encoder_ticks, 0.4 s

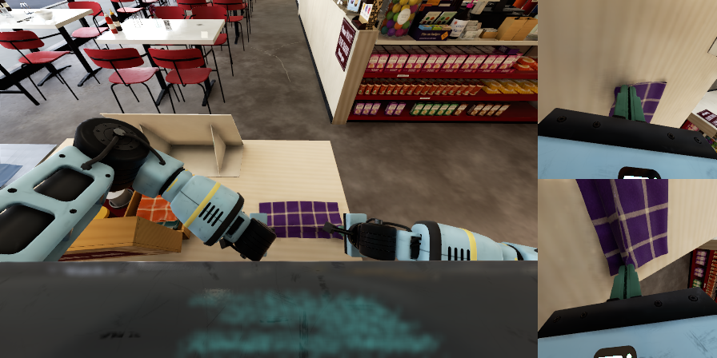R joints 52 56 -85 125 16 -71 -7, 368 -239 26, 50 -1 -87, 87 -2 50, 2. L joints 93 7 -129 110 -142 71 36, 367 27 26, 48 0 -88, 88 -1 48, 2. Torso joints 507. Base. Head 0 52. Camera 103 0 625, 62 0 -78, 0 -100 0
2636,2689,1081,3472,2235,1245,1965,2,3108,2122,577,3305,432,2854,2456,2,507,0,0,2048,2046,2634

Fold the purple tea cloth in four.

2636,2689,1081,3472,2235,1245,1965,16,3108,2123,578,3306,434,2854,2455,16,507,0,0,2048,2045,2634
